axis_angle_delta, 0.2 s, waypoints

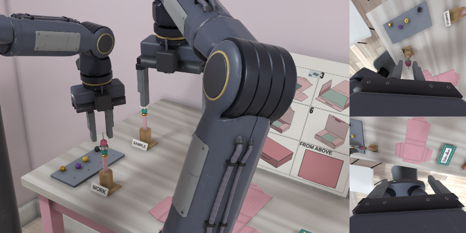R 367 -87 305, 0 0 -100, 0 -100 0, 110. L 478 138 145, 0 0 -100, 71 -70 0, 27. Base. Camera -455 -413 717, 83 33 -44, 36 -93 -1

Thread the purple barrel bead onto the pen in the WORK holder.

right position: -0.1 0.0 0.0; rotation: -0.26 -0.97 0.00 0.1
left position: 1.3 3.3 -0.1; rotation: 0.01 0.04 -1.00 3.1
base: 0.0 0.0 0.0
